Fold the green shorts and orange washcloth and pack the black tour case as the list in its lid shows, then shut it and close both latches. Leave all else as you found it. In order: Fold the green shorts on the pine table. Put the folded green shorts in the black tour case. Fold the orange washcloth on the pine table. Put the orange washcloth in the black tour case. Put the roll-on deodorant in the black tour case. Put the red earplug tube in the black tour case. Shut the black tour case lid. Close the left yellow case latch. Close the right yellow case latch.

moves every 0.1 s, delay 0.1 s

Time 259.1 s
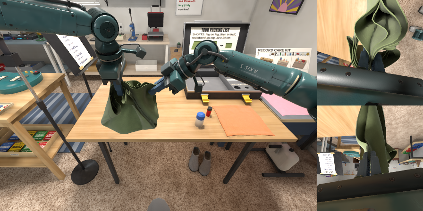C538 R493568355426566514500521402004e593544303 L467567354500598521500521402008e414500291 E500538

hold
hold
hold
hold
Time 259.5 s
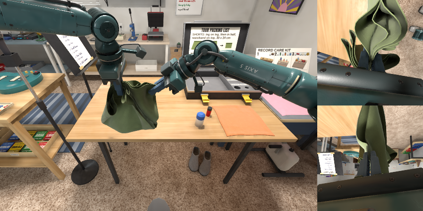C538 R493568355426566514500521402004e593544303 L467567354500598521500521402008e414500291 E500538

hold
hold
hold
hold
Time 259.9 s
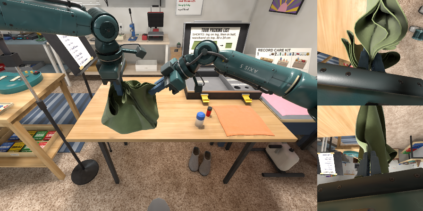C538 R493568355426566514500521402004e593544303 L467567354500598521500521402008e414500291 E500538

hold
hold
hold
hold
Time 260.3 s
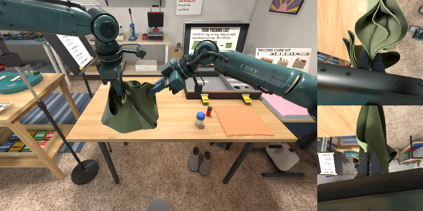C538 R493568355426566514500521402004e593544303 L467567354500598521500521402008e414500291 E500538

hold
hold
hold
hold
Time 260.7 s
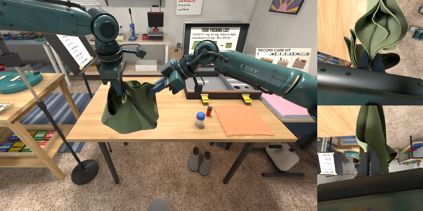C538 R493568355426566514500521402004e593544303 L467567354500598521500521402008e414500291 E500538

hold
hold
hold
hold
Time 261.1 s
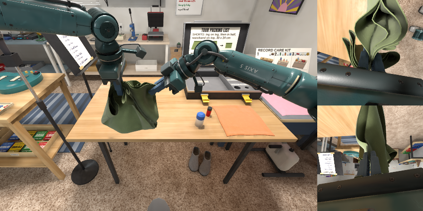C538 R493568355426566514500521402004e593544303 L467567354500598521500521402008e414500291 E500538

hold
hold
hold
hold
hold
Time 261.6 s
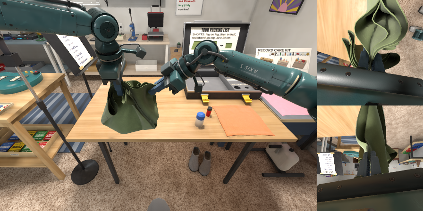C538 R493568355426566514500521402004e593544303 L467567354500598521500521402008e414500291 E500538

hold
hold
hold
hold
hold
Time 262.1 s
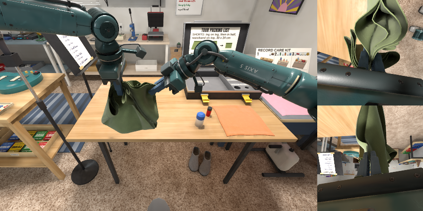C538 R493568355426566514500521402004e593544303 L467567354500598521500521402008e414500291 E500538

hold
hold
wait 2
R501499499499500500500 L500499500499499499500
R503499499 L499499500
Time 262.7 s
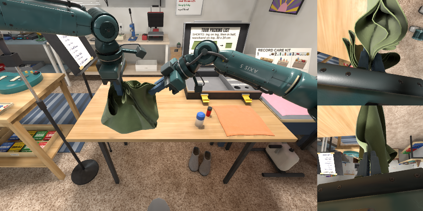C538 R493568355426566514500521402004e593544303 L467567354500598521500521402008e414500291 E500538

R505499499498500500500 L499499500498500500500
R507500498496500500500 L499499499496500500500
R508500498496500501500 L499499498496500500500
R507500498496500501500 L498499499496499500500
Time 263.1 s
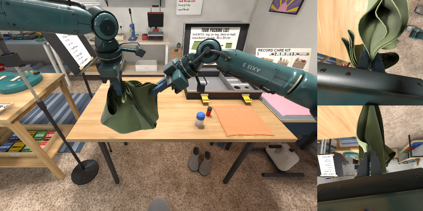C538 R495568354426566511500516401004e594544303 L466567354500599516500516401008e414501292 E500538

R507500498496500500500 L498499499496499500500
R507499498496500500500 L499499498496500500500
R506500499497500500500 L499499499497500500500
R504500499498500500500 L499499499498500500500
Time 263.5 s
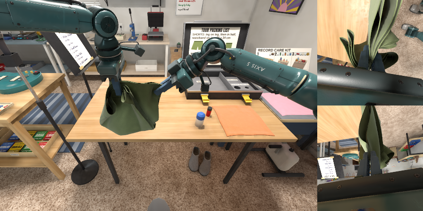C538 R499568353426566507500511401004e595545302 L465567353500599510500510401008e415502293 E500538

hold
R500500499499500500500 L500499500499499500500
L500499500
R500500500
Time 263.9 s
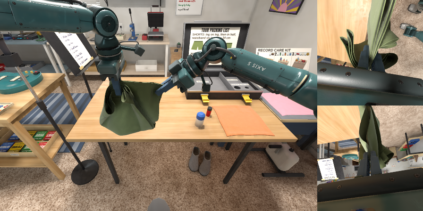C538 R499568353426566506500509400004e596545302 L465567353500600508501508400008e415502294 E500538

hold
hold
hold
hold
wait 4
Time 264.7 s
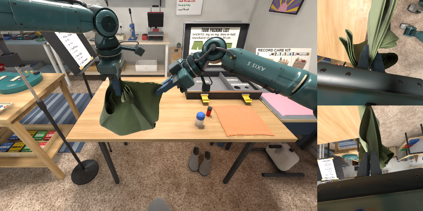C538 R499568353426566506500509400004e596545302 L465567353500600508501508400008e415502294 E500538

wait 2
R501500499 L500499499 B501501500
R502500498 L501499498 B503501500
R502500497 L501500496 B504502500
R503500495 L502500495 B505502500
R503500494 L503499494 B506503500
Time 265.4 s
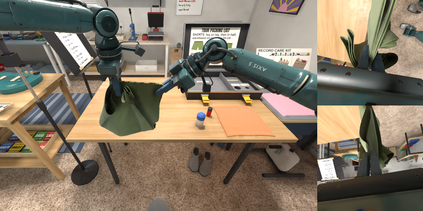C538 R499568352426566506500509400004e596545302 L466567352500600508501508400008e415502293 E500538

R504500493 L504499493 B507503500
R504500492 L504500492 B508504500
R505500490 L504499490 B509505500
R505500489 L505499489 B510505500
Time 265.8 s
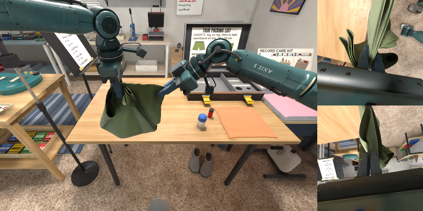C538 R501568349426566506500509400004e599545300 L467567350500600508501508400008e415501293 E500538

R505500488 L505499489 B511506500
R507500488 L506499488e501494495 B512506500
R507500487 L506499487e501493495 B513506500
R507500486 L506499486e500494496 B514506500
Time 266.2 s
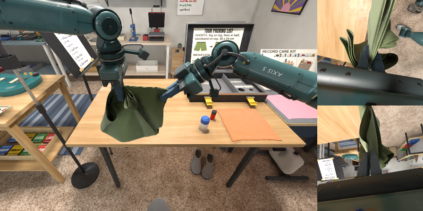C538 R504568344426566506500509400004e604545297 L470567344500600508501508400008e414499291 E500538

R507500486 L507499485 B514507500
R507501486 L507500485 B514508500
R507500485 L506499485 B515507501
R507500484 L507498485 B515507501
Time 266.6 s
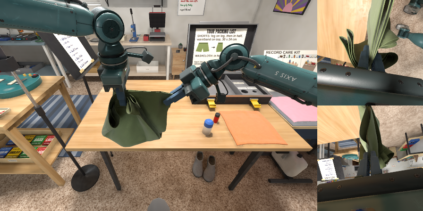C538 R506568339425566506500509400004e608545294 L473567339500600508501508400008e414497290 E500538

R508500485 L508499485 B515507500
R508500485 L508500484 B515508500
R508500485 L507499484e502493495 B515508500
R508500485 L507499485 B515508500
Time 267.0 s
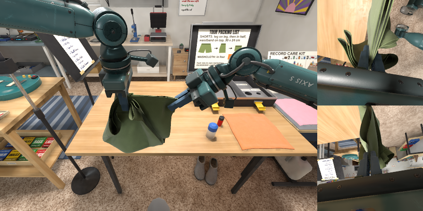C538 R510568331425566506500509400004e613545289 L476567331500600509501509400008e414495289 E500538

R507500485 L507499485 B515507500
R507500486 L507499485 B514506500
R507500487 L506499486 B513506500
R507500487 L506499487 B513506500
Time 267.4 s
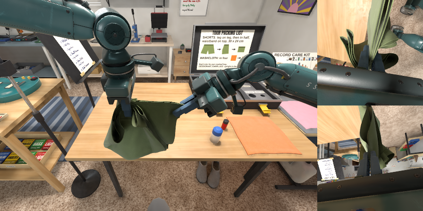C538 R513568326426566506500509400004e617545285 L479567326500600509501509400008e415493287 E500538

R506500487e508496490 L505499488 B512506500
R505500489 L505500489 B511506500
R505500489 L505499489 B510505500
R505500490 L504499490 B510505500
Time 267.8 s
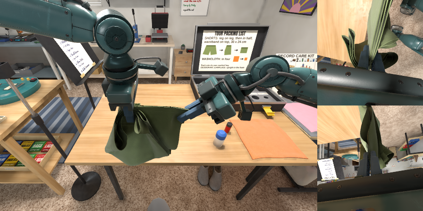C538 R515568320425566506500509400004e620544281 L481567321500600508501508400008e416492286 E500538

R505500492 L504499492 B508504500
R504500494 L503499493e504496496 B507503500
R503499494 L502499494 B506503500
R502499495 L502499496 B504502500
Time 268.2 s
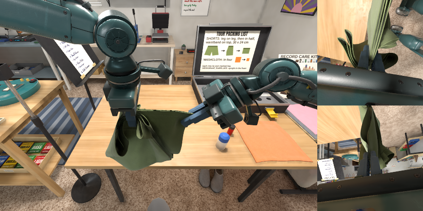C538 R517568317426566506500509400004e622544278 L483567317500600508501508400008e417491285 E500538

R501500497 L501500497 B503502500
L501499497
R501500499
hold
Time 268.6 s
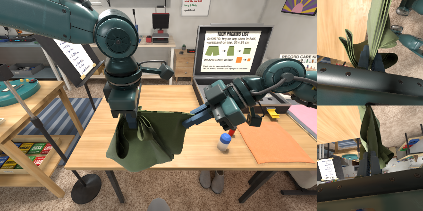C538 R518568315426566506500509400004e623544277 L484567315500600508501508400008e417490284 E500538

hold
hold
hold
hold
hold
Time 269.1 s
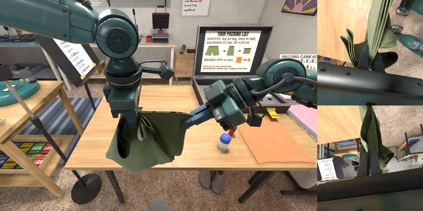C538 R518568315425566506500509400004e623544277 L484567315500600508501508400008e417490284 E500538

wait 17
R500502500 L500502500
R500508500e500508500 L500507500e500508500
R500515500e500515500 L500513500e500515499
R500520500e500520500 L500519500e500520499
R500524500e500522499 L500523500e500522501
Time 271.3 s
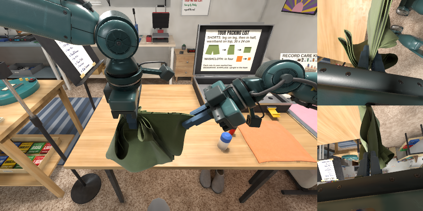C538 R517568315426566506500509400004e623544277 L484567315500600508501508400008e417490285 E500538

R500525500e501523499 L500525499e500522502
R501523500e500522499 L500523500e500521501
R501521500e500521499 L500521500e500520500
R500519499e500520500 L500518500e500520499
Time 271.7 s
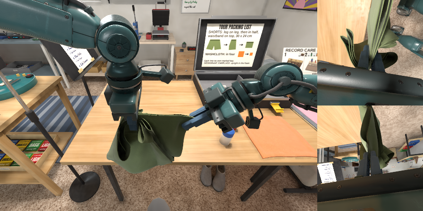C538 R517570315425566506500509400004e623545277 L484569315500600508501508400008e417491285 E500538

R500519500e500520500 L500518500e499520499
R500520500e500520500 L500519500e499520499
R500521500e500521500 L500520500e500521500
R500520500e500521500 L500519500e500520499
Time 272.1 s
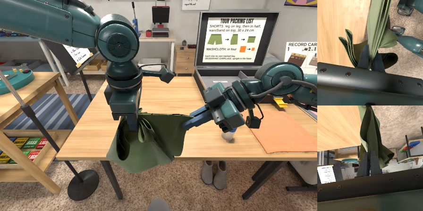C538 R518570315425566506500509400004e623545277 L484569315500600508501508400008e417491285 E500538

R500521500e500521500 L500520500e500521499
R500522500e500522500 L500522500e499522500
R500522500e500521500 L500521500e499521500
R500521500e500520500 L500519500e499520499
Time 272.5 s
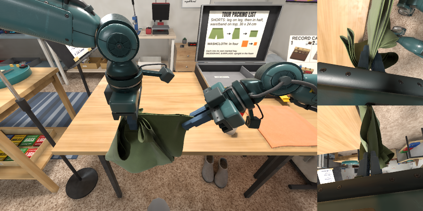C538 R517570315425566506500509400004e623545277 L484569315500600508501508400008e417491285 E500538

R500517500e500520500 L499517500e499520498
R501513500e500518500 L499513500e499518497
R500507500e500510500 L500506500e499510498
hold
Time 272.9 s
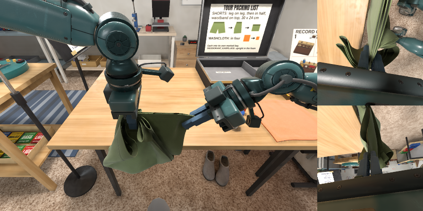C538 R518568315425566506500509400004e623544277 L484567315500600508501508400008e417490285 E500538

hold
hold
hold
hold
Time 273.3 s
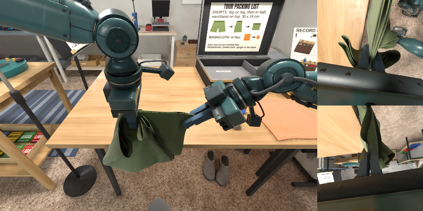C538 R517568315425566506500509400004e623544277 L484567315500600508501508400008e417490284 E500538

hold
hold
hold
hold
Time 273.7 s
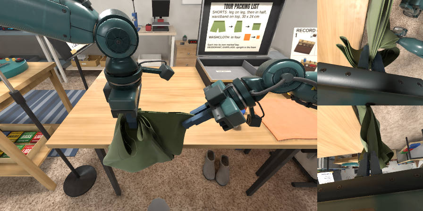C538 R517568315425566506500509400004e623544277 L484567315500600508501508400008e417490285 E500538

hold
hold
hold
hold
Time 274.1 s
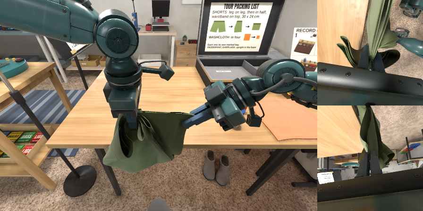C538 R517568315425566506500509400004e623544277 L484567315500600508501508400008e417490285 E500538

hold
hold
hold
hold
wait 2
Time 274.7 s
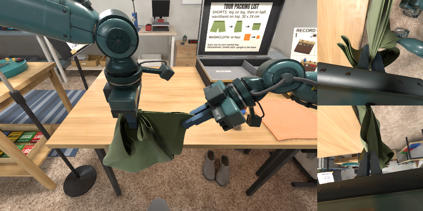C538 R517568315425566506500509400004e623544277 L484567315500600508501508400008e417490285 E500538

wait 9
R501500503499500500500 L500499503499500500500
R501500508498500500500 L500499507
R501500513497500500500 L501500513497500500500
R501500517497500500500 L501501517496500500500
